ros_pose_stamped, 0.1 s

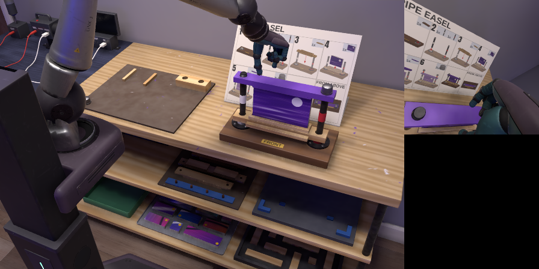R 488 -374 268, 0 0 -100, 87 -49 0, 26, tips 14 18 125, 15 76 126, 7 44 74, -10 40 66, -21 39 59. Base. Camera -499 -653 847, 69 35 -63, 42 -91 -4
pose: {position: {x: 0.4879, y: -0.3735, z: 0.2683}, orientation: {x: 0.863, y: 0.505, z: 0.001, w: 0.001}}
gripper: {position: 0.0261}
thumb: {thumb_x: 0.0145, thumb_y: 0.0185, thumb_z: 0.1248}
index: {index_x: 0.0151, index_y: 0.0757, index_z: 0.1256}
middle: {middle_x: 0.0066, middle_y: 0.0435, middle_z: 0.0741}
ring: {ring_x: -0.0096, ring_y: 0.0401, ring_z: 0.0657}
little: {little_x: -0.0209, little_y: 0.0387, little_z: 0.0592}
base: {forward: 0.0000, left: 0.0000, turn_left: 0.000}

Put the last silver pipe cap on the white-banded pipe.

pose: {position: {x: 0.4815, y: -0.3019, z: 0.2656}, orientation: {x: 0.862, y: 0.506, z: 0.000, w: -0.002}}
gripper: {position: 0.0259}
thumb: {thumb_x: 0.0146, thumb_y: 0.0183, thumb_z: 0.1248}
middle: {middle_x: 0.0065, middle_y: 0.0439, middle_z: 0.0734}
ring: {ring_x: -0.0097, ring_y: 0.0402, ring_z: 0.0656}
little: {little_x: -0.0207, little_y: 0.0386, little_z: 0.0591}
base: {forward: -0.0001, left: -0.0001, turn_left: 0.000}
